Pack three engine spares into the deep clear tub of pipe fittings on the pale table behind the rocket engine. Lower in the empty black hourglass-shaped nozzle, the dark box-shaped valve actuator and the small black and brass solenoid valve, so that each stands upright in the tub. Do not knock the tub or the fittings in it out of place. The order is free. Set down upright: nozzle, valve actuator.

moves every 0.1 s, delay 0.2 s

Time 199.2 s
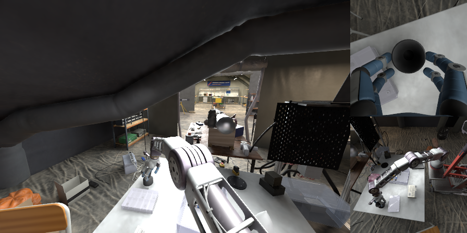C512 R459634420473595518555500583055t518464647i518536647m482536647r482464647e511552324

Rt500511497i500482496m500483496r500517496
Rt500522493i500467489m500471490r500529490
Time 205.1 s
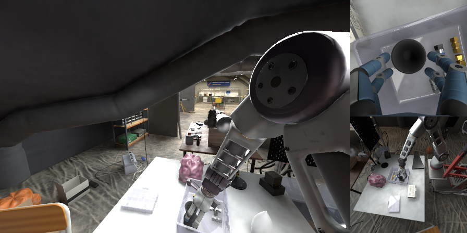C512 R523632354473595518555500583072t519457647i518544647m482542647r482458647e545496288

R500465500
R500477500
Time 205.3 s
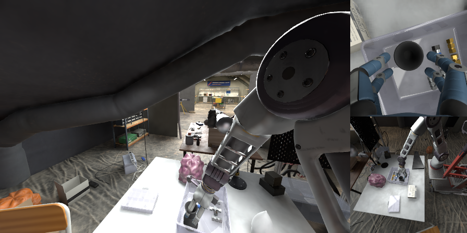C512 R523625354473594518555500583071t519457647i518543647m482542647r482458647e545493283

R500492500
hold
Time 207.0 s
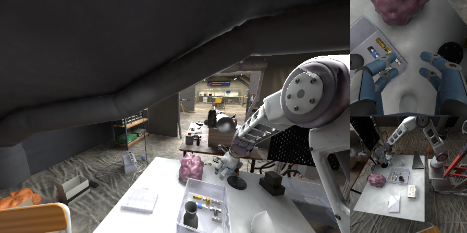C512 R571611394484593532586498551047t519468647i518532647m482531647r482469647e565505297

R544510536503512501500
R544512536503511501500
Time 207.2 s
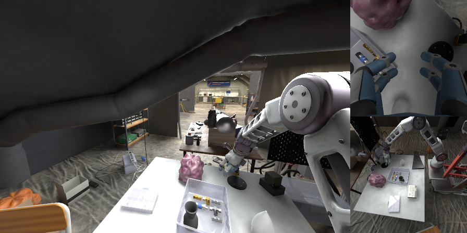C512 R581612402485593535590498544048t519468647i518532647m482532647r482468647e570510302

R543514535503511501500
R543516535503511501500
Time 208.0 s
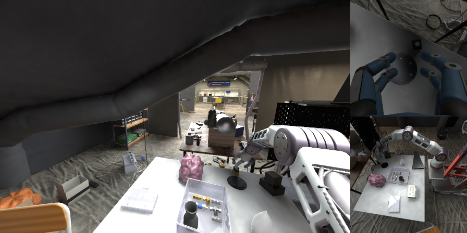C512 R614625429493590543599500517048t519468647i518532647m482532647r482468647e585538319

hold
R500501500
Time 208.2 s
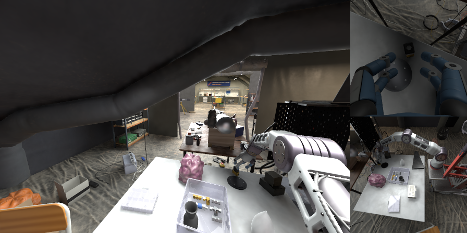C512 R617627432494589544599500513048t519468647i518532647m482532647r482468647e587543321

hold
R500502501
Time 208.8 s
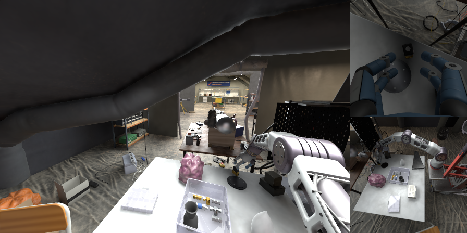C512 R618629434492589544598500518048t519468647i518532647m482532647r482468647e588549323

R499533509
R499525505
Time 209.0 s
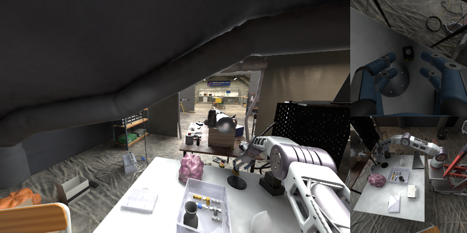C512 R617635437489590542597500525048t519468647i518532647m482532647r482468647e589559326

R499513502
R500504500500500500500
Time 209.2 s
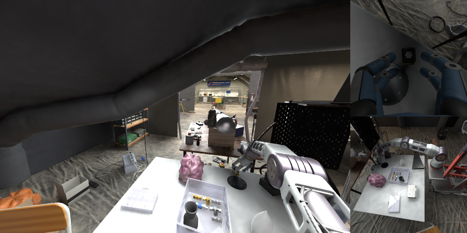C512 R617641438488590542596500527048t519468647i518532647m482532647r482468647e589562327

hold
R500500500
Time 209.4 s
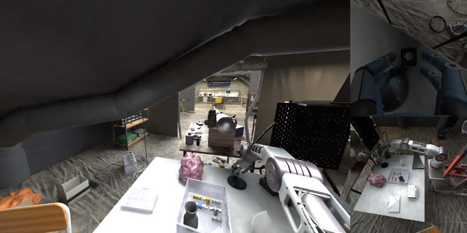C512 R617644439488590542596500527048t519468647i518532647m482532647r482468647e589565328

Rt500502500i500498500m500498500r500502500
Rt500506500i500494500m500495500r500505500
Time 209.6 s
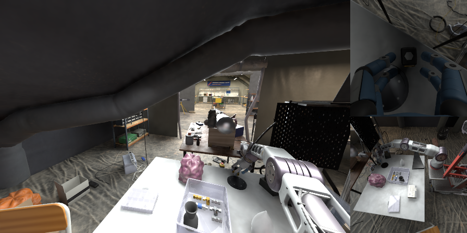C512 R617644439488590542596500527048t519468647i518532647m482532647r482468647e589565328

Rt500509500i500491500m500491500r500509500
Rt500510500i500489500m500489500r500511500
Rt500502499i500497499m500498499r500502499
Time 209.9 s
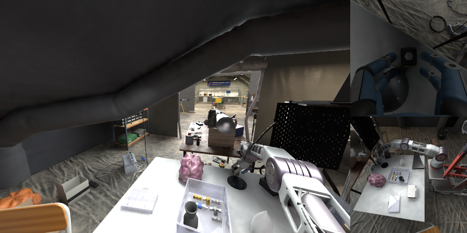C512 R617644439488590542596500527041t519472647i518529647m482529647r482471647e589565328

Rt500509497i500487496m500488496r500512496
Rt500518493i500474489m500475490r500525490
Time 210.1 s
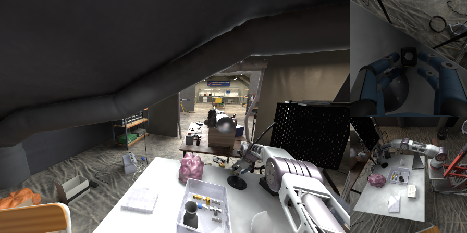C512 R617644439488590542596500527031t519477647i518524647m482524647r482476647e589565328

Rt500527488i500463481m500464482r500536482
R500497500t500527487i500463479m500471484r500529484
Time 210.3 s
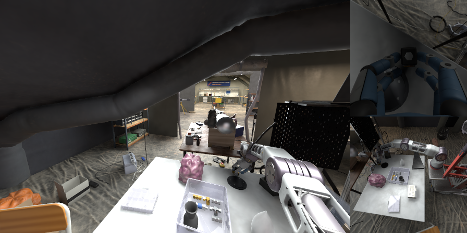C512 R617644439488590542596500527024t519480646i518520646m482518645r482482645e589565328

R500483500t500527487i500462479m500479488r500521488
R499466499500499500500t500526488i500463481m500480490r500520490
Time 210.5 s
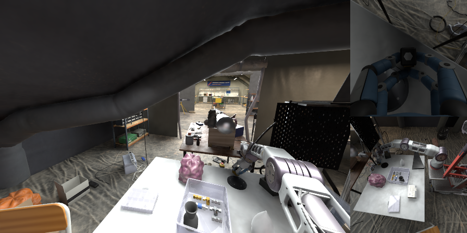C512 R617644439488590542596500527022t519482645i518519646m482505640r482495640e589565328

R492453493500497500500t500525489i500464482m500482491r500518491
R484452484499494500500t500523489i500466483m500483491r500517491
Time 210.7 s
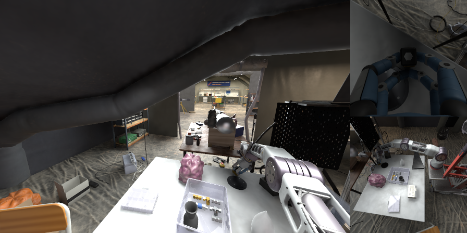C512 R617642438488590542596500527021t519482645i518519645m482505640r482495640e589564327

R474459474499491499500t500521491i500468485m500485492r500515492
R468471466498488499500t500519492i500471487m500488494r500512494
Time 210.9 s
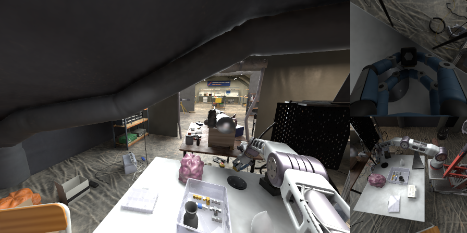C512 R615630437487590541595500530021t519482646i518520646m482505641r482495641e587551324

R463479462498486499500t500518493i500473488m500490495r500510495
R462483461498485499500t500517494i500474490m500491496r500509496
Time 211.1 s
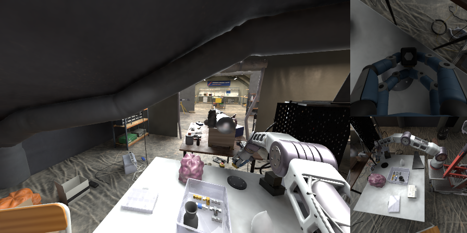C512 R609623431485591540593499537022t519482646i518520646m482505641r482495641e584538320

R461487460498485499500t500516494i500476490m500492496r500508496
R461489460498486500500t500515494i500477491m500493497r500506497
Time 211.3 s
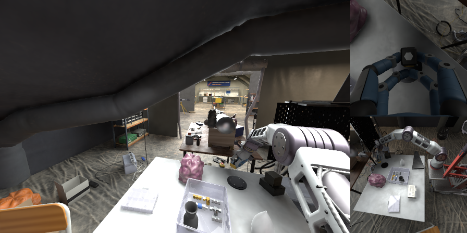C512 R601619423482591537589499546022t519482646i518520646m482506641r482495641e580528315

R460490460498486500500t500514495i500480492m500496498r500504498
R461490461499485500500t500512495i500482493m500498499r500503499
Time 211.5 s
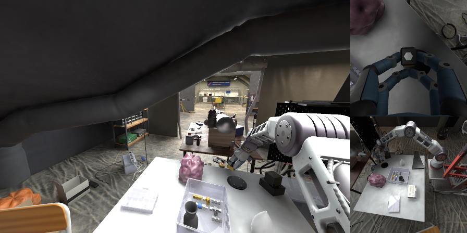C512 R593616414479592534583499555022t519481646i518520646m482506642r482494642e576520310

R460492461499485501500t500511496i500483494m500499499r500502499
R461493460499485501500m500499500r500501500
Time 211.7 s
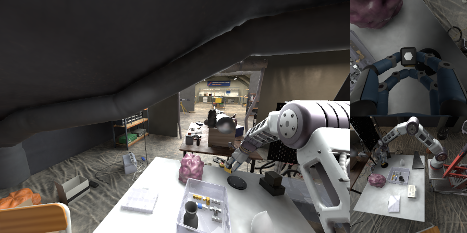C512 R584614406476592531577499563022t519481647i518520646m482506642r482494642e573513305

R461494459499485501500i500484495
R460494460500485501500
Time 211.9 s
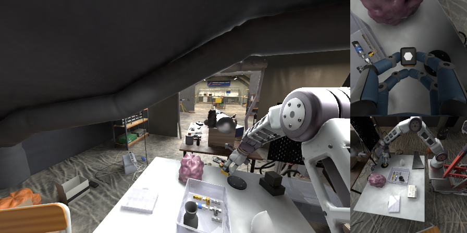C512 R576613397472592528570500571023t519481647i518520646m482507642r482494642e569508300

R460497460500485502500t500511496m500499499r500501499
R460498460500485502500t500510497i500485495
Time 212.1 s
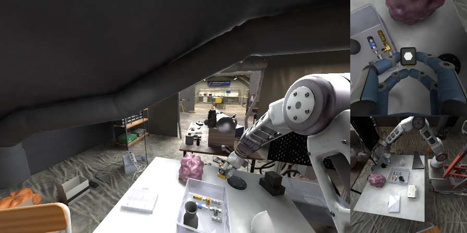C512 R567612389469592524562500579023t519481647i518520647m482507642r482493642e566503295

R461500460500485502500i500486495m500501500r500499500
R461501461501486502500
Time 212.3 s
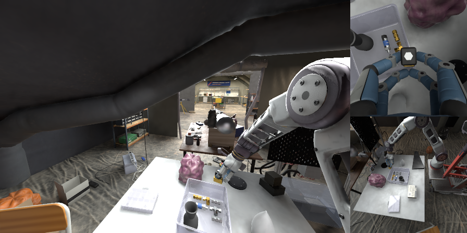C512 R559611380466591521553500585023t519481647i518520647m482507642r482493642e563499291

R467503466501487502500t500509496
R474503473501490502500i500487496r500499501
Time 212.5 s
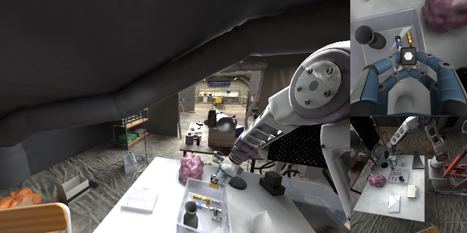C512 R551611372463591518544500590023t519481647i518520647m482508642r482493642e560496286

R485502484500494502500t500508497m500501501
Rt500510497i500485495m500499500r500501500
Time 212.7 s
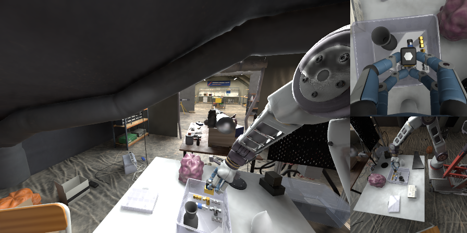C512 R545612366461590516537500593023t519481647i518520647m482508642r482492642e558495285

R500500500t500512495i500482493m500496498r500504498
Rm500496498
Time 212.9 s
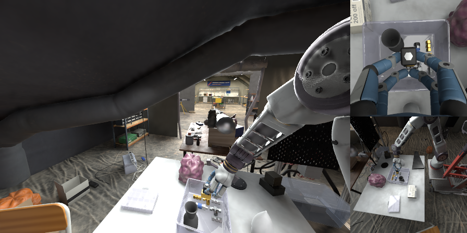C512 R541613362459590515533500595023t519481647i518520647m482508643r482491643e557494283

Rt500511496i500485494m500499499r500501499
R500502500504500499500i500484494
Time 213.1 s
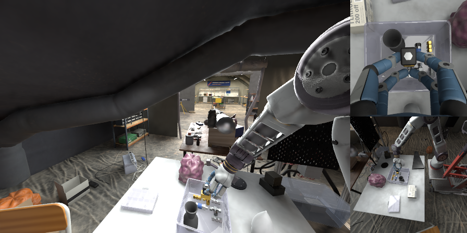C512 R541613362458590514532500595023t519481646i518520647m482507642r482493642e557494283

R499506500509500499500t500512496i500482493m500498499r500502499
R499515500512500499500m500497499r500503499
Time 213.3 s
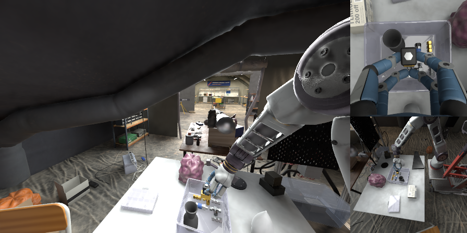C512 R541613362458590515532500595023t519481646i518520647m482507642r482493642e557494283

R500525501512500498500
R500536500508500499500
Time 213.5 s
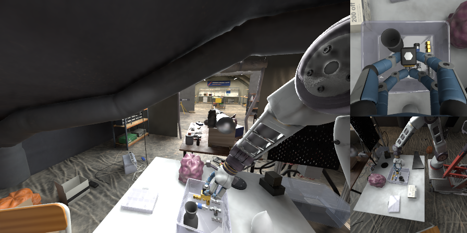C512 R541615362459589522532492594023t519481647i518520647m482507642r482493642e557493282

R500542499i500483494m500498499r500502499
R501541500
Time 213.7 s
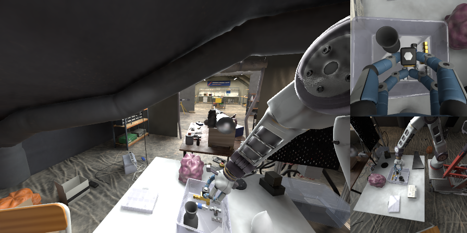C512 R541621363461587529532484593023t519481647i518520647m482507642r482493642e557495286

R501533500t500511496i500484495m500499500r500501500
R500524499i500485495
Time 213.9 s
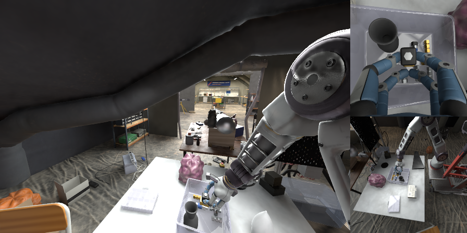C512 R541628363460587530532483593023t519481647i518520647m482507642r482493642e558497289

R500516499
R500507500t500510496m500499500r500501500
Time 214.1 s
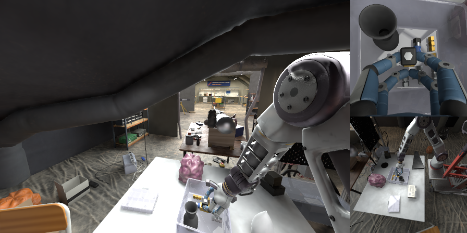C512 R541636363460587530532483593023t519481647i518520647m482507642r482493642e559502296

Ri500486495m500501500r500500499
R500499500r500499500
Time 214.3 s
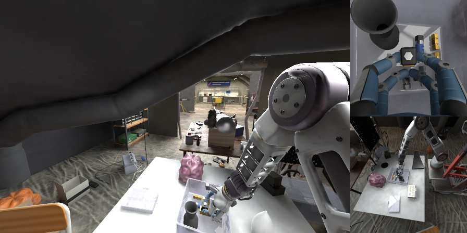C512 R541639363460587530532483593023t519481647i518520647m482507642r482493643e559503297

hold
R500500500500500499500t500508497i500489496r500501500
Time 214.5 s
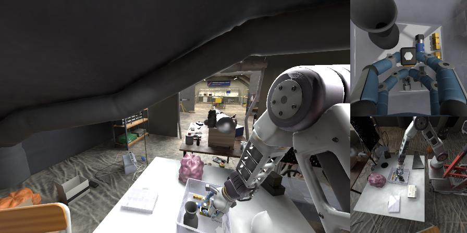C512 R541640363460587530532483593023t519481646i518520647m482508642r482492642e559504297

Rt500503499i500496499r500501500
R500500500500500500500t500499500i500501500r500500499
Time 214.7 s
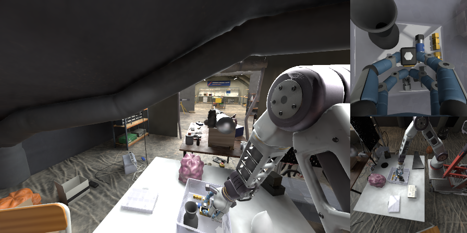C512 R541640363461587530532483593023t519481647i518520647m482508642r482492642e559504297

R500499500m500501500r500499500
Rt500499500i500501500r500498500
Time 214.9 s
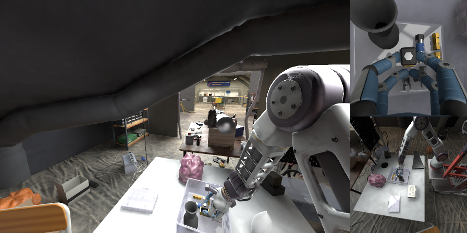C512 R541640363461587530532482593024t519480647i518521647m482508642r482493642e559504297

Rm500502501
Rt500497500i500502500m500503501r500496501
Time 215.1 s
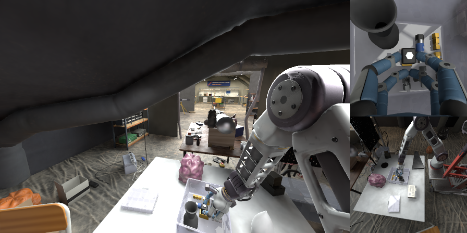C512 R541640363461587530532483593027t519479647i518522647m482508642r482492642e559504297

Rt500494500i500506499m500511502r500489502
Rt500491500i500510499m500516503r500483503
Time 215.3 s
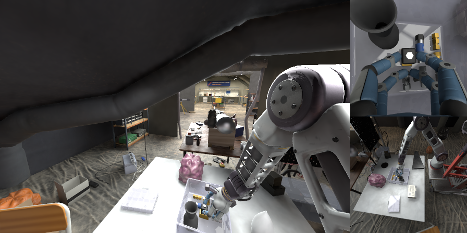C512 R541640363461587530532483593028t519479647i518523647m482509643r482491642e559503297

Rt500494500i500508499m500515503r500485503
Ri500503500m500511502r500489502
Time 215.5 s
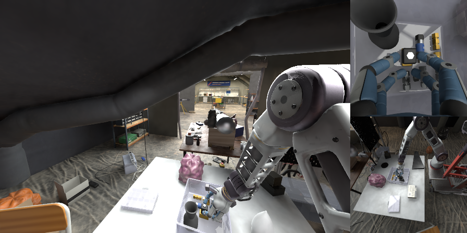C512 R541640363461587530532483593038t519473647i518527647m482518645r482482644e559503297

Ri500499500
R500499500r500497501
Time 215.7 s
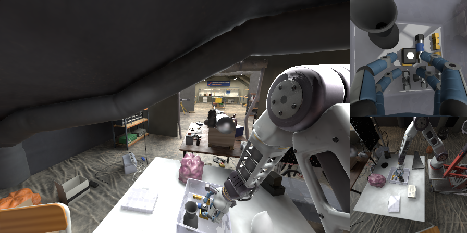C512 R541640363461587530532483593045t519470647i518531646m482526646r482474646e559503297

R500489500m500502500
R500478500
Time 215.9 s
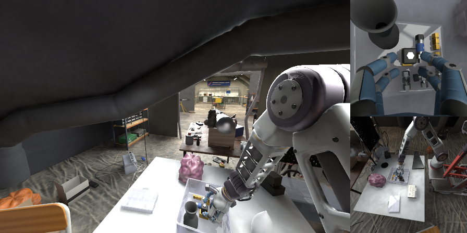C512 R541639363461587530532483593044t519470647i518530646m482528646r482472646e559503297

R500467500
R500461500
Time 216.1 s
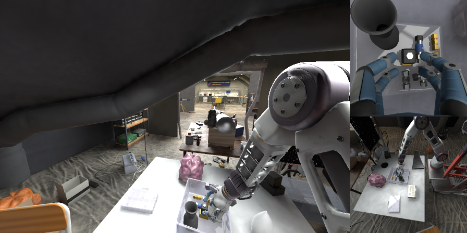C512 R541635363461587530532483593044t519470647i518530646m482529646r482471647e558501294

R500459500
R500464500
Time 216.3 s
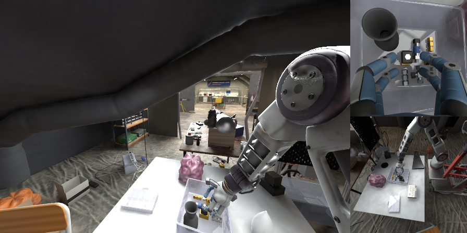C512 R541629363461587530532483593044t519470647i518530646m482529646r482471647e558499292

R500478500
R500492500
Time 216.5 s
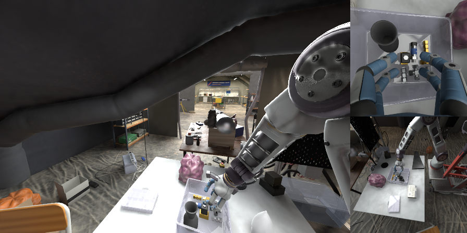C512 R541619363461587530532483593044t519470647i518530646m482529646r482471647e557494283

hold
hold
